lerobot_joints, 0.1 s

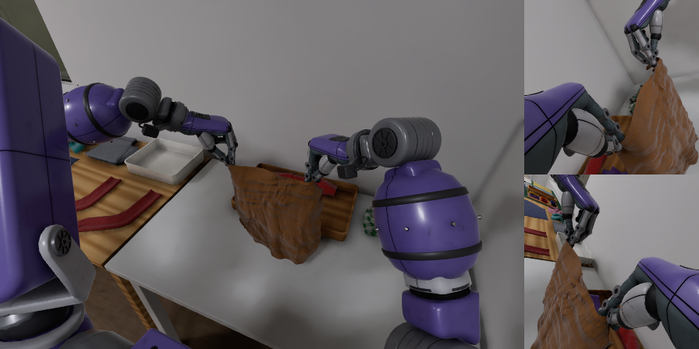R joints 105 55 -32 98 99 -84 -9, 534 -208 1107, 11 24 -96, 62 74 26, 0, tips 14 49 124, 26 49 125, 3 45 125, -10 44 55. L joints 137 41 -80 105 92 -56 23, 533 0 1101, 11 -24 -96, -65 72 -26, 0, tips 17 -45 125, 25 -53 126, 5 -45 124, -11 -43 56. Torso joints 341. Base. Camera 85 -304 1468, 71 34 -61, 41 -91 -3
{"right_j1.pos": 104.7, "right_j2.pos": 55.0, "right_j3.pos": -32.1, "right_j4.pos": 98.0, "right_j5.pos": 98.8, "right_j6.pos": -83.6, "right_j7.pos": -8.5, "right_grip.pos": 0, "right_thumb_x.pos": 13.6, "right_thumb_y.pos": 48.7, "right_thumb_z.pos": 123.6, "right_index_x.pos": 25.6, "right_index_y.pos": 49.4, "right_index_z.pos": 125.5, "right_middle_x.pos": 2.7, "right_middle_y.pos": 45.4, "right_middle_z.pos": 124.6, "right_ring_x.pos": -9.9, "right_ring_y.pos": 43.6, "right_ring_z.pos": 55.4, "left_j1.pos": 137.2, "left_j2.pos": 41.0, "left_j3.pos": -79.8, "left_j4.pos": 105.3, "left_j5.pos": 92.3, "left_j6.pos": -55.6, "left_j7.pos": 23.3, "left_grip.pos": 0, "left_thumb_x.pos": 16.5, "left_thumb_y.pos": -44.9, "left_thumb_z.pos": 124.6, "left_index_x.pos": 24.7, "left_index_y.pos": -53.3, "left_index_z.pos": 126.4, "left_middle_x.pos": 4.7, "left_middle_y.pos": -45.1, "left_middle_z.pos": 124.5, "left_ring_x.pos": -10.7, "left_ring_y.pos": -42.9, "left_ring_z.pos": 55.7, "t1.pos": 340.9, "forward.pos": 0.0, "left.pos": 0.0, "turn_left.pos": 0.0}

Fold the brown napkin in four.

{"right_j1.pos": 105.5, "right_j2.pos": 55.5, "right_j3.pos": -34.2, "right_j4.pos": 100.9, "right_j5.pos": 91.5, "right_j6.pos": -81.4, "right_j7.pos": 0.2, "right_grip.pos": 0, "right_thumb_x.pos": 16.9, "right_thumb_y.pos": 63.0, "right_thumb_z.pos": 117.9, "right_index_x.pos": 20.4, "right_index_y.pos": 38.9, "right_index_z.pos": 120.9, "right_middle_x.pos": 4.6, "right_middle_y.pos": 38.3, "right_middle_z.pos": 120.5, "right_ring_x.pos": -9.9, "right_ring_y.pos": 43.7, "right_ring_z.pos": 55.4, "left_j1.pos": 140.4, "left_j2.pos": 39.8, "left_j3.pos": -83.6, "left_j4.pos": 106.3, "left_j5.pos": 84.7, "left_j6.pos": -57.0, "left_j7.pos": 35.3, "left_grip.pos": 0, "left_thumb_x.pos": 16.7, "left_thumb_y.pos": -62.7, "left_thumb_z.pos": 117.0, "left_index_x.pos": 21.3, "left_index_y.pos": -41.8, "left_index_z.pos": 122.2, "left_middle_x.pos": 5.1, "left_middle_y.pos": -39.5, "left_middle_z.pos": 120.8, "left_ring_x.pos": -10.8, "left_ring_y.pos": -42.7, "left_ring_z.pos": 55.8, "t1.pos": 340.8, "forward.pos": 0.0, "left.pos": 0.0, "turn_left.pos": 0.0}
